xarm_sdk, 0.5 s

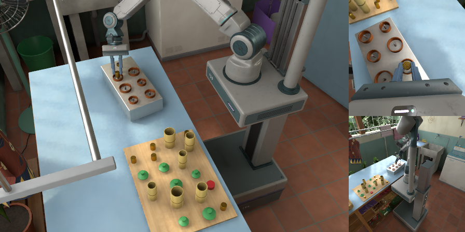R 556 -246 909, 15 55 -82, 96 -27 -1, 20. Base. Camera 712 946 1896, -23 -63 -74, -94 34 0
arm.set_servo_cartesian([556.3, -245.8, 909.1, -179.6, -35.0, 73.8])
arm.set_gripper_position(158)
base.move(0.0, 0.0, 0.0)

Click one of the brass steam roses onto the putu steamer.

arm.set_servo_cartesian([556.3, -245.8, 905.9, -179.7, -35.0, 73.9])
arm.set_gripper_position(266)
base.move(0.1, 0.0, 0.0)
